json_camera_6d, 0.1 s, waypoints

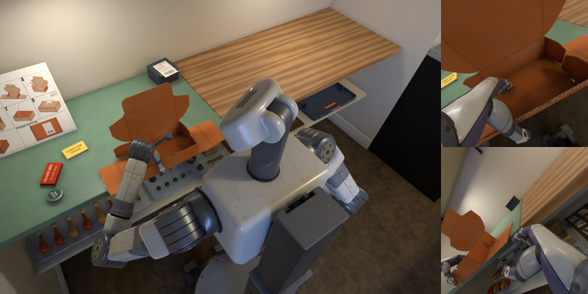R 74 -12 1352, -96 22 -18, -28 -75 60, 55, tips 15 12 124, 21 82 125, 4 82 125, -13 83 121, -28 85 109. L -250 63 1230, 27 60 75, 52 57 -64, 96, tips 16 9 122, 21 -106 124, 4 -106 125, -13 -107 122, -28 -103 103. Base. Camera 1873, 3 -64 -77
{"right": {"position": [0.074, -0.012, 1.352], "rotation": [0.002, -0.628, -0.778, -0.279, -0.748, 0.603], "gripper": 0.055, "thumb": [0.015, 0.012, 0.124], "index": [0.021, 0.082, 0.125], "middle": [0.004, 0.082, 0.125], "ring": [-0.013, 0.083, 0.121], "little": [-0.028, 0.085, 0.109]}, "left": {"position": [-0.250, 0.063, 1.230], "rotation": [0.812, -0.561, 0.161, 0.520, 0.570, -0.637], "gripper": 0.096, "thumb": [0.016, 0.009, 0.122], "index": [0.021, -0.106, 0.124], "middle": [0.004, -0.106, 0.125], "ring": [-0.013, -0.107, 0.122], "little": [-0.028, -0.103, 0.103]}, "base": [0.000, 0.000, 0.000]}

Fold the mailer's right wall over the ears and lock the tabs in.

{"right": {"position": [0.047, 0.004, 1.361], "rotation": [-0.042, -0.612, -0.789, -0.333, -0.736, 0.589], "gripper": 0.055, "thumb": [0.015, 0.012, 0.124], "index": [0.021, 0.082, 0.125], "middle": [0.004, 0.081, 0.125], "ring": [-0.013, 0.083, 0.121], "little": [-0.028, 0.085, 0.109]}, "left": {"position": [-0.250, 0.074, 1.240], "rotation": [0.803, -0.571, 0.168, 0.514, 0.524, -0.679], "gripper": 0.096, "thumb": [0.015, 0.008, 0.123], "index": [0.021, -0.106, 0.124], "middle": [0.001, -0.105, 0.126], "ring": [-0.013, -0.106, 0.121], "little": [-0.028, -0.105, 0.102]}, "base": [-0.001, 0.000, 0.000]}
